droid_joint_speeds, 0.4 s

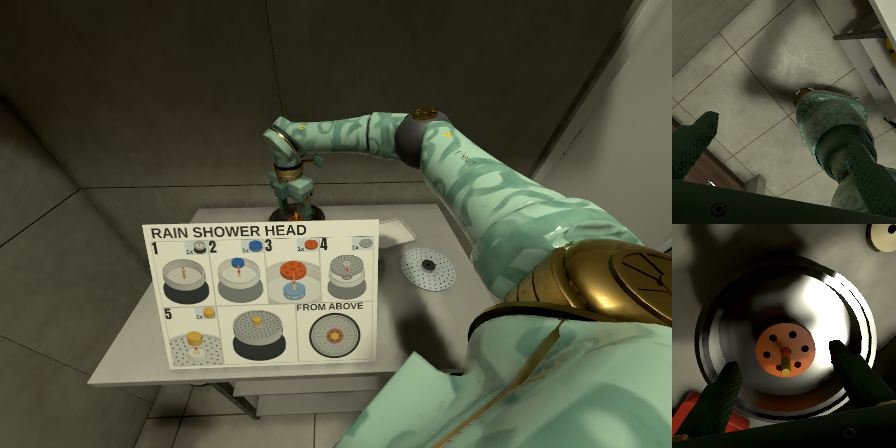R joints 100 39 -104 69 -112 95 -101, 590 -302 128, 0 0 -100, -98 -20 0, 76. L joints 15 138 -3 118 163 -89 43, 344 386 351, 0 0 -100, 0 -100 0, 110. Torso joints 322. Base. Head -41 42. Camera 135 -55 545, 56 -49 -67, -66 -75 0

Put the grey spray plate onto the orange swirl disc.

[0.19, 0.31, -0.03, 0.42, -0.04, 0.12, 0.05, 0.31, 0.00, 0.00, 0.00, 0.00, 0.00, 0.00, 0.00, 0.00, 0.000, 0.000, 0.000, 0.000, 0.00, 0.00]
